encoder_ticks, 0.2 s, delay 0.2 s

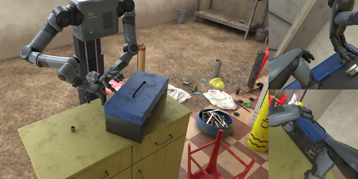R joints -10 50 -6 123 67 -54 -26, 484 -253 126, 14 14 -98, 68 71 20, 73, tips 17 2 123, 28 91 125, 6 92 125, -17 91 121. L joints 31 -2 -87 62 -72 -105 109, 472 -111 163, 91 26 -31, -30 -8 -95, 79, tips 17 1 124, 28 -94 124, 6 -95 125, -17 -95 121. Torso joints 792. Camera 1427 -702 884, -67 50 -55, 59 81 2
1940,2615,1980,3447,2813,1439,1756,73,17,2,123,28,91,125,6,92,125,-17,91,121,2403,2025,1055,2757,1230,855,3291,79,17,1,124,28,-94,124,6,-95,125,-17,-95,121,792

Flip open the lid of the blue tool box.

1940,2615,1981,3447,2815,1438,1757,73,17,2,123,27,91,125,6,92,125,-17,91,121,2400,1989,1053,2671,1230,849,3323,79,17,1,124,28,-94,124,6,-95,125,-17,-95,121,792
